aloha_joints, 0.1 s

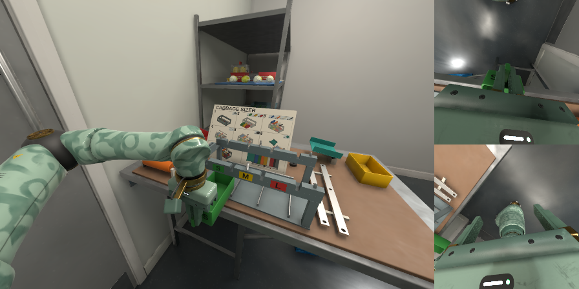R joints 161 62 -111 107 -112 138 -158, 453 -331 231, 0 0 -100, -50 -87 0, 110. L joints 120 52 -92 125 -116 112 -146, 456 204 54, -1 0 -100, 3 100 0, 9. Torso joints 152. Base. Head 25 25. Camera 241 39 394, 82 38 -42, 42 -91 0
[2.095, 0.913, -1.610, 2.180, -2.030, 1.952, -2.544, 0.08, 2.806, 1.085, -1.933, 1.863, -1.959, 2.415, -2.750, 1.00, 0.152, 0.000, 0.000, 0.000, 0.439, 0.438]

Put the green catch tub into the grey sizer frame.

[2.092, 0.898, -1.617, 2.132, -2.035, 1.947, -2.558, 0.00, 2.806, 1.084, -1.932, 1.862, -1.959, 2.414, -2.749, 1.00, 0.152, 0.000, 0.000, 0.000, 0.439, 0.438]
